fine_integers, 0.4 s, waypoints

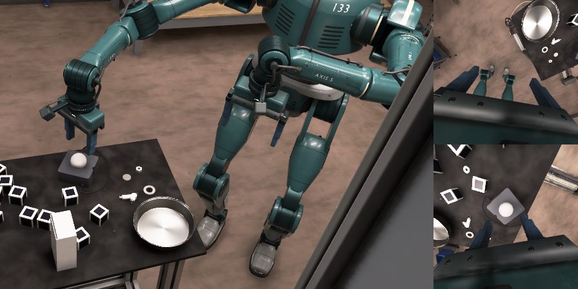R 581 -390 113, -1 -1 -100, -25 -97 1, 60. L 481 -12 276, 0 0 -100, 0 -100 0, 110. Camera 1404 130 1076, -71 -16 -68, -38 91 18
58121,-39029,11349,31089,-3880,-187,6040,48057,-1200,27599,-31413,-9,-8,11000

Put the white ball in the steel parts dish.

58268,-39076,10373,31079,-3900,-83,6040,48053,-1209,27602,-31418,-8,-2,11000
